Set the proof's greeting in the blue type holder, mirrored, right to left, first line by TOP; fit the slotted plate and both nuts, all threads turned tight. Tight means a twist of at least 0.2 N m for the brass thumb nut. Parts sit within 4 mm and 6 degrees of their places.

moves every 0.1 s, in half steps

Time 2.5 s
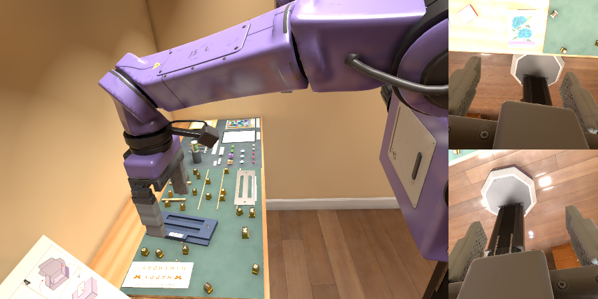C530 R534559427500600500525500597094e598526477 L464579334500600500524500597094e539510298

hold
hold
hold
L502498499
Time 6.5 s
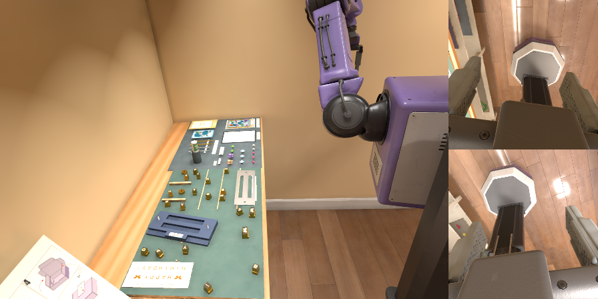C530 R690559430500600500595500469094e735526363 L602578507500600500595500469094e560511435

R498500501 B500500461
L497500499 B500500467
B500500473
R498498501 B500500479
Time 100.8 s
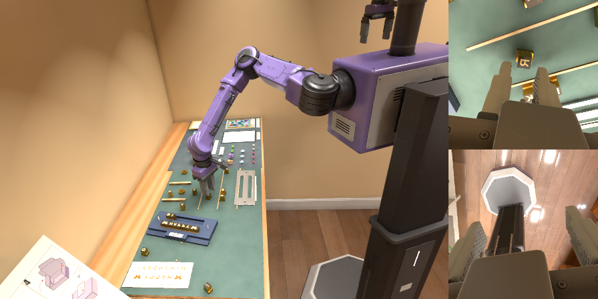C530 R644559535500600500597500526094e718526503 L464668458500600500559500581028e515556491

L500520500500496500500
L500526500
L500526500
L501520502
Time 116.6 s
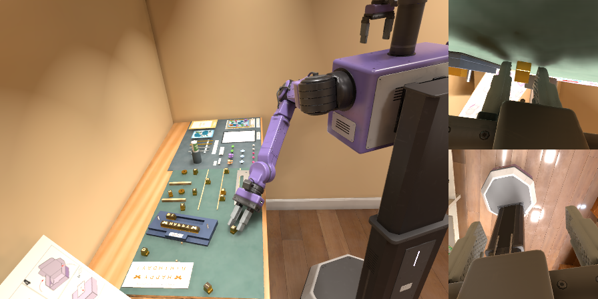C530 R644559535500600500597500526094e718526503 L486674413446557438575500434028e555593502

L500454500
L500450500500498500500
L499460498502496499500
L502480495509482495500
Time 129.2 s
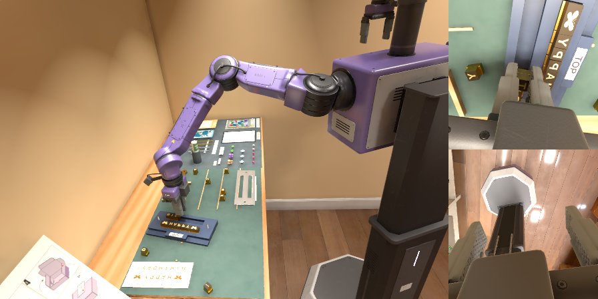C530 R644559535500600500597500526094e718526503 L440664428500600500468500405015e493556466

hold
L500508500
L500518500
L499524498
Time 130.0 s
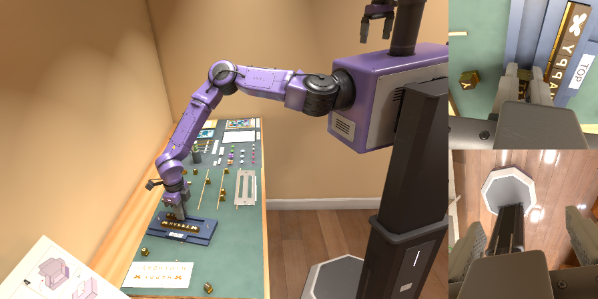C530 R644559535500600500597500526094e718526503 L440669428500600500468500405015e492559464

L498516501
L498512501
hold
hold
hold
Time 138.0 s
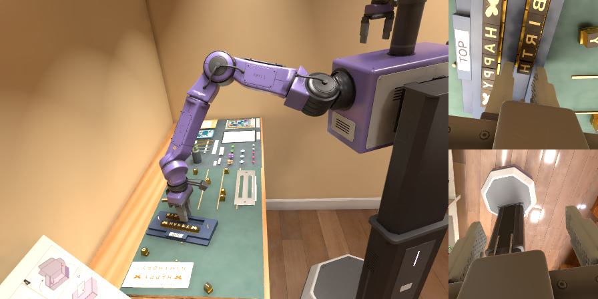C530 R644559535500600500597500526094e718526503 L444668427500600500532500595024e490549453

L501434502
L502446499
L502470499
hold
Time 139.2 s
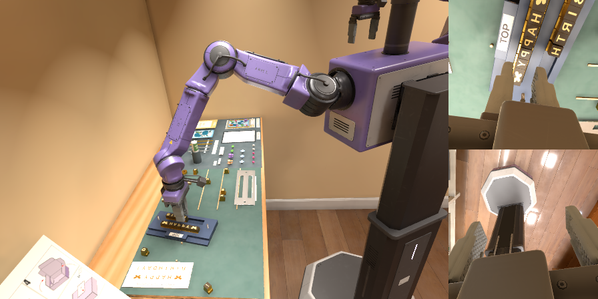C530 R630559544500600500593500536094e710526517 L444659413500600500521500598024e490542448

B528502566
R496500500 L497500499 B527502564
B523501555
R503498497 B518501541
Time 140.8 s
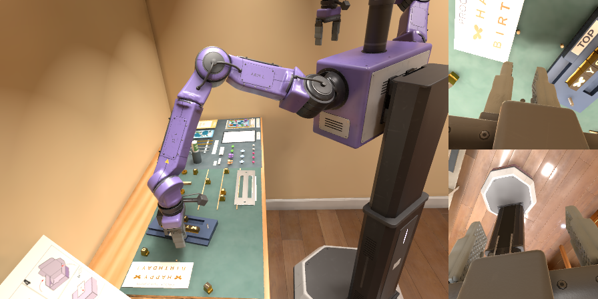C530 R603559555500600500584500555094e683526548 L446659390500600500496500600028e484542431

L446500515500444500500
L422500519500420500500
L404502524500402500500
L399506526500396500500
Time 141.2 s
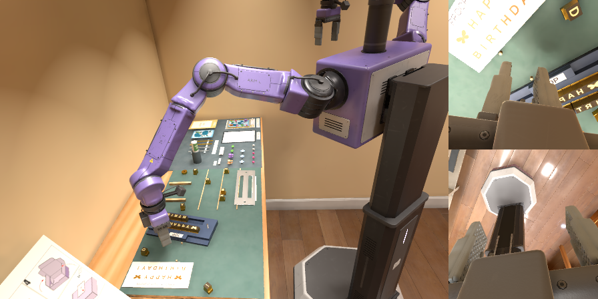C530 R602559555500600500584500555094e683526548 L431659394500600500448500585028e482549434

L399524526500394500500
L404542524501400502500
L427546517501422502500
L452536510501448502500
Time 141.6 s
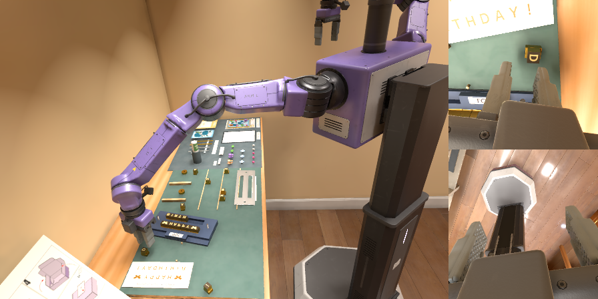C530 R602559555500600500584500555094e683526548 L416665398501600500411501546028e479566431

L476520505501474502500
hold
hold
hold
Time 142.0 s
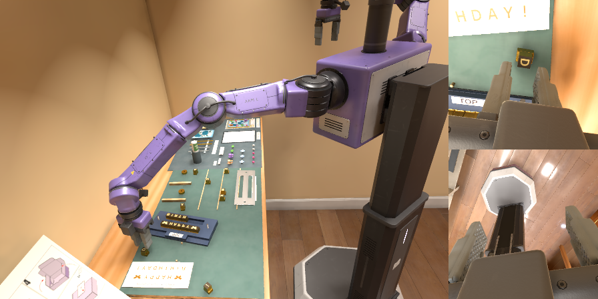C530 R602559555500600500584500555094e683526548 L413668398500600500407500536028e479571429

hold
L500510500500496500500
L500520500500494500500
L499526498
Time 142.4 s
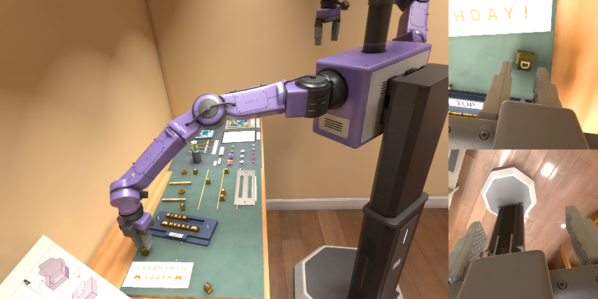C530 R602559555500600500584500555094e683526548 L413670398500600500406500533028e479573429

L499526498
L500520500
L501514502500500500472
hold
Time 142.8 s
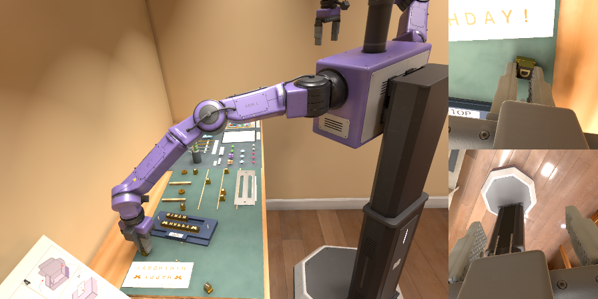C530 R602559555500600500584500555094e683526548 L413674398500600500406500533015e479576427

hold
hold
L500498500
L500476500e499482515
L501452502500502500500e500456522
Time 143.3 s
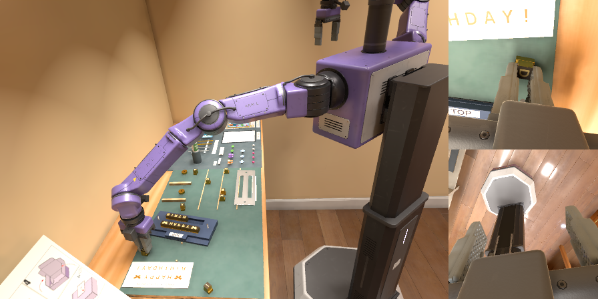C530 R602559555500600500584500555094e683526548 L413673398500600500406500533015e479576428

Re498500501 L510436509500510500500e499436530
L524438517500526500500
L545460532500554500500
L564482548500580500500
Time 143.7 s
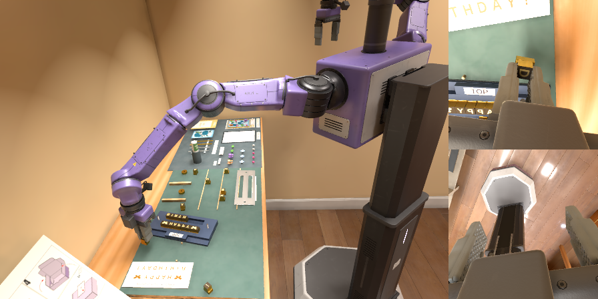C530 R602559555500600500584500555094e683526548 L416662401499600500412499548015e479562435

L579496560499598498500
L585498564499604498500e522430552
L586500563499608498500
L585500564500608500500
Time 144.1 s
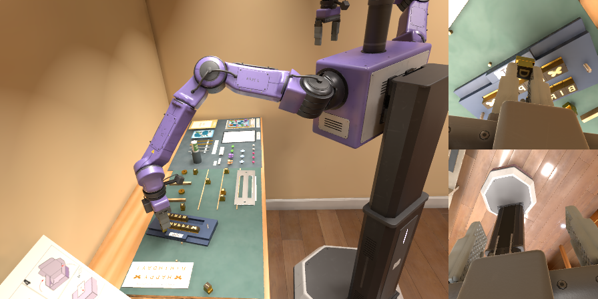C530 R602559555500600500584500555094e683526548 L431662412499600500460500592015e483548444

L585504564500606500500
L579508560500600500500
L561512547499576498500
L539510530499550498500
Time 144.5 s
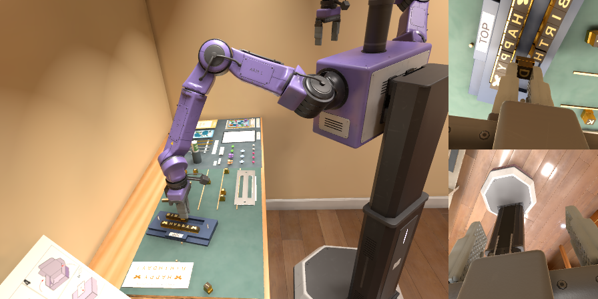C530 R602559555500600500584500555094e683526548 L446663423499600500521500598015e488538446

L518506514499524498500e503498507
L507504506500510500500
L501502502
L500500500
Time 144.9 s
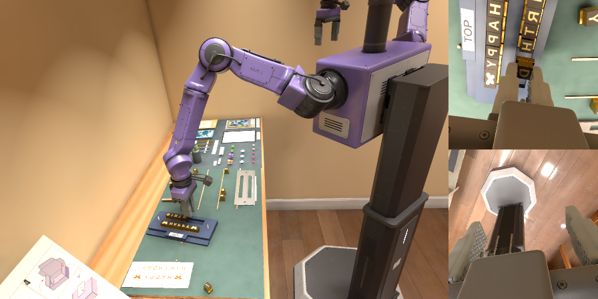C530 R602559555500600500584500555094e683526548 L448664425500600500532500595015e488538447

hold
hold
L500508500
L500518500
L500524500
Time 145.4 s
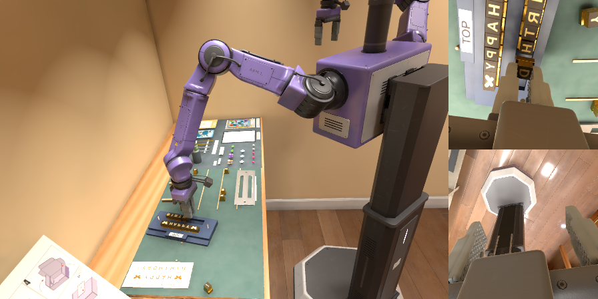C530 R602559555500600500584500555094e683526548 L448666425500600500532500595015e488539446

L499522498
L500518500
L500516500
L498516501
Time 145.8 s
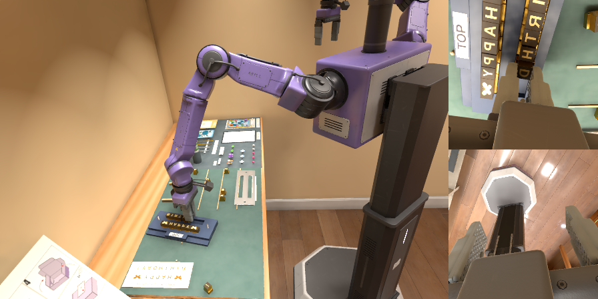C530 R602559555500600500584500555094e683526548 L448670425500600500532500595015e486542445

L496516501
hold
hold
hold
hold
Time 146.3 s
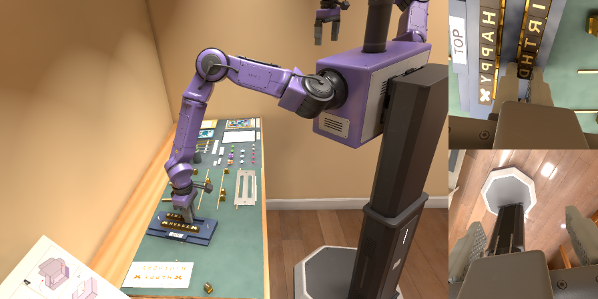C530 R602559555500600500584500555094e683526548 L448671425500600500532500595015e485544445

L502500499502500499510
L500500500502500499509
hold
L500500500
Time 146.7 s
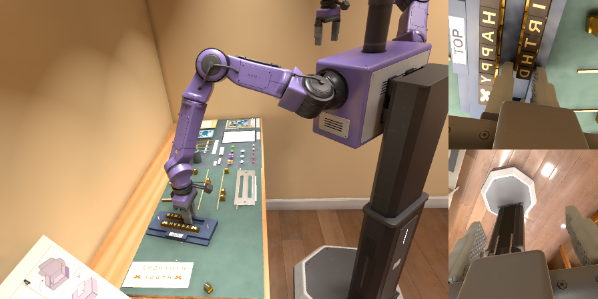C530 R602559555500600500584500555094e683526548 L448671425500600501532499595024e485544444

L500486500
L500462500
L501456508
L502470521
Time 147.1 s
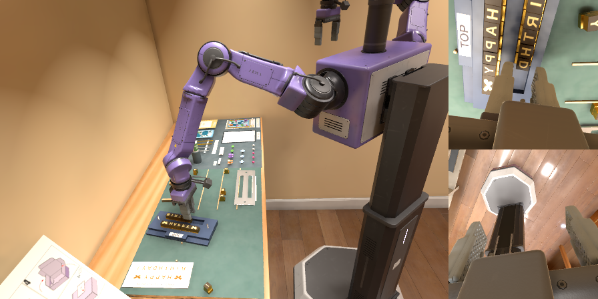C530 R602559555500600500584500555094e683526548 L448666426500600501532499595024e487540445

L502490549500500500504
L498498584
L498502612499498498500e525510581
L498500627
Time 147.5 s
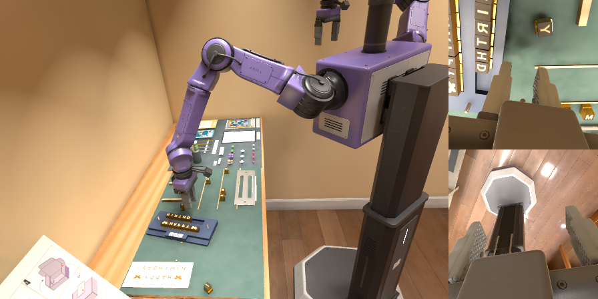C530 R602559555500600500584500555094e683526548 L447665442500600500531500595028e490539455

L499500631
L501500630
L500500629
L498500627
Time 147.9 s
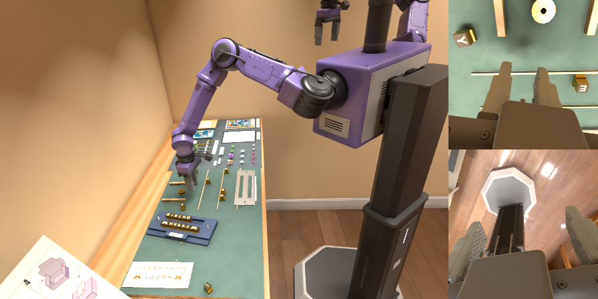C530 R602559555500600500584500555094e683526548 L447665467500600500531500595028e497543470

L498500627501498502500e540528566
L498500629
L501502630
L499506627
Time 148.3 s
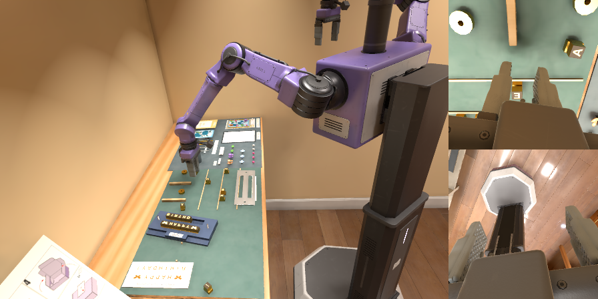C530 R602559555500600500584500555094e683526548 L447665491500600500530500595028e504549481

L498512606
L497514576
L497512542
L498506518
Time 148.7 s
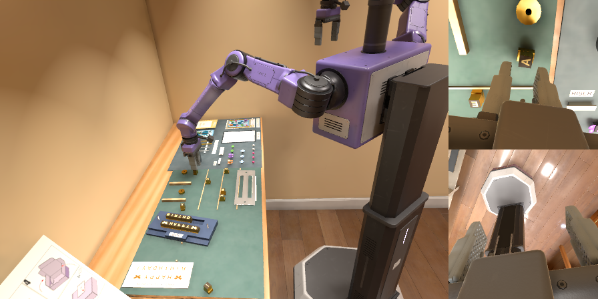C530 R602559555500600500584500555094e683526548 L447668505500600500530500595028e506556486

hold
hold
hold
hold
L499510498500498500500
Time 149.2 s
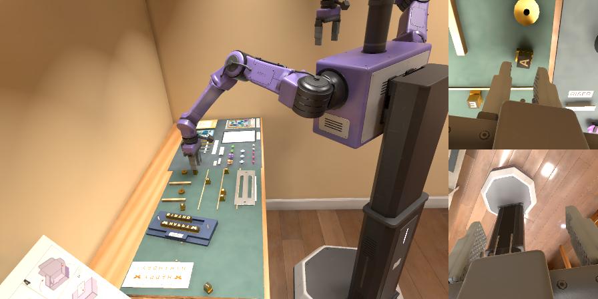C530 R602559555500600500584500555094e683526548 L447668505500600500530500595028e506556486

L499520498
L500526500
L500524500
L502520499
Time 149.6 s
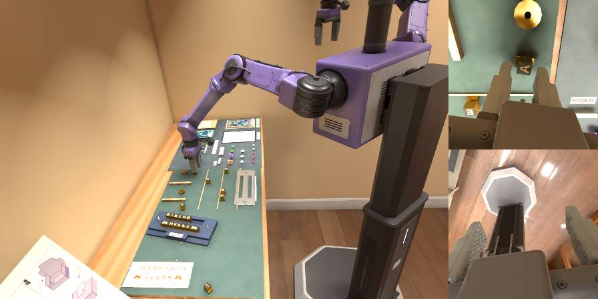C530 R602559555500600500584500555094e683526548 L447672505500600500529500596028e505560486

L500512500500500500472
L500506500
hold
hold
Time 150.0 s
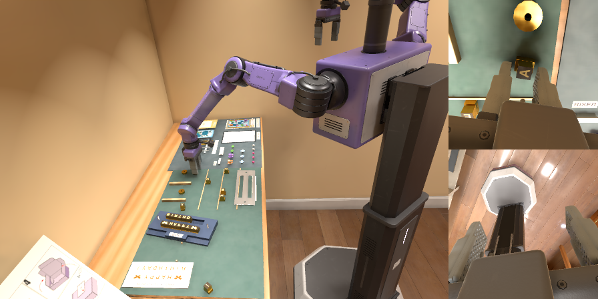C530 R602559555500600500584500555094e683526548 L447674505500600500529500596028e505561486

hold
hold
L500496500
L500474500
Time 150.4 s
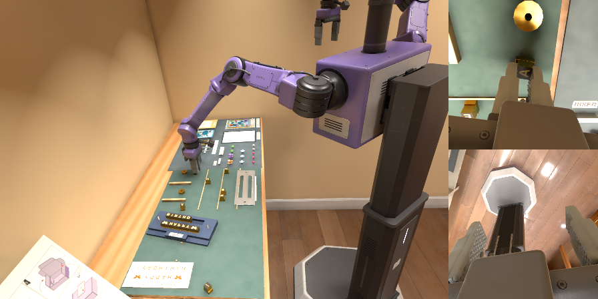C530 R602559555500600500584500555094e683526548 L447674505500600500529500596015e505561485

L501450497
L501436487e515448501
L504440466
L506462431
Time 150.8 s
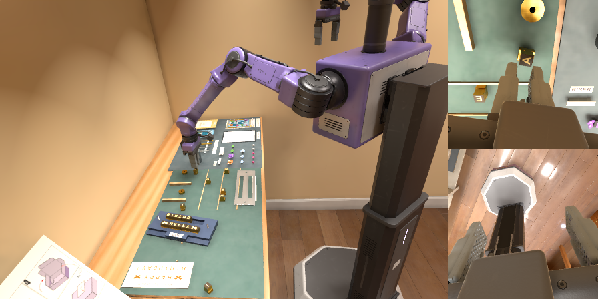C530 R602559555500600500584500555094e683526548 L447664502499600500530500596008e507552485

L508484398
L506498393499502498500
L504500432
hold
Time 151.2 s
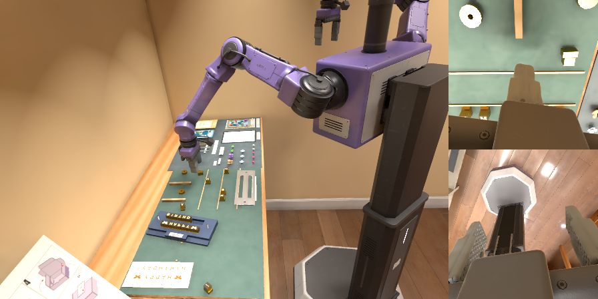C530 R602559555500600500584500555094e683526548 L448662485500600501530499595000e504544479

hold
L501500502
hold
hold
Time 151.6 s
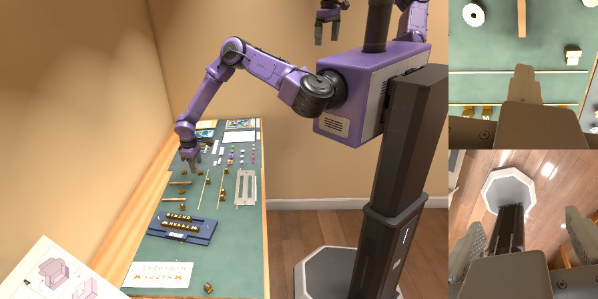C530 R603559555500600500584500555094e683526548 L448662485500600500530500595000e504544479

L500500500501500502531
L502500506503498507500
L506500517504494516500
L512498532508490533500
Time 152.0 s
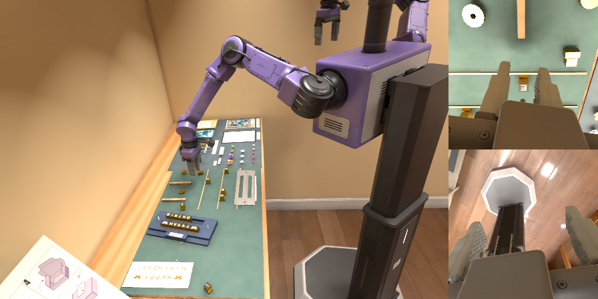C530 R602559555500600500584500555094e683526548 L448662486496600502529500596031e505543480

L517498545512484549500
L521496550514482559500
L523498549511480562500
L521512548509480563500e475502480
